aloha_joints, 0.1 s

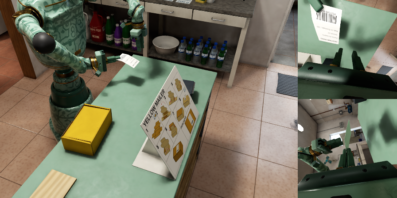R joints 106 33 -147 121 -37 -74 77, 485 -58 164, 69 73 -1, -1 0 -100, 0. L joints 104 10 -94 66 126 -105 92, 576 41 205, 11 0 -99, -4 100 0, 30. Torso joints 345. Base. Camera 1182 -1133 950, -32 69 -65, 90 43 1
[1.823, 0.167, -1.645, 1.159, 2.206, -1.839, 1.610, 0.27, 1.851, 0.574, -2.562, 2.114, -0.648, -1.294, 1.338, 0.00, 0.345, 0.000, 0.000, 0.000]

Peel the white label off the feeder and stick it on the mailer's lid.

[1.824, 0.166, -1.646, 1.160, 2.206, -1.839, 1.612, 0.27, 1.852, 0.576, -2.563, 2.115, -0.650, -1.294, 1.338, 0.00, 0.345, 0.001, -0.038, 0.009]
